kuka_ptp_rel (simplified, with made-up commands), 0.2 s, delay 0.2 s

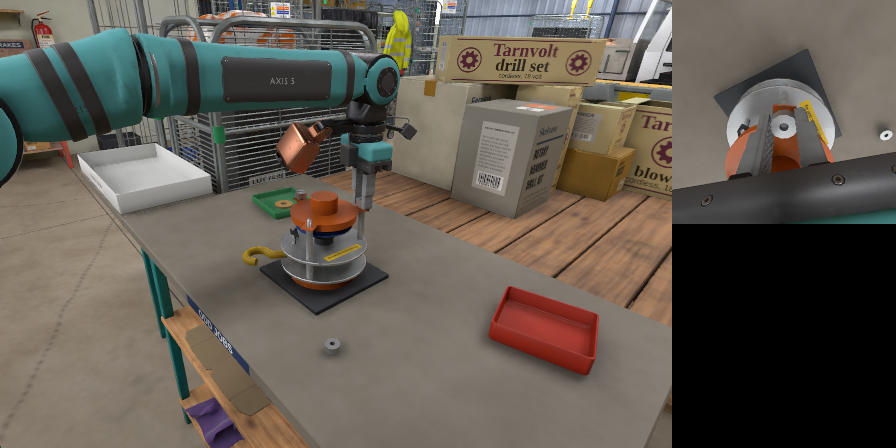R joints 3 12 81 0 87 -169, 778 -34 165, 0 0 -100, -24 -97 0, 22. Base. Camera 260 -521 454, 61 66 -43, 74 -67 2

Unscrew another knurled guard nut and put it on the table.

GRIP(12.3)
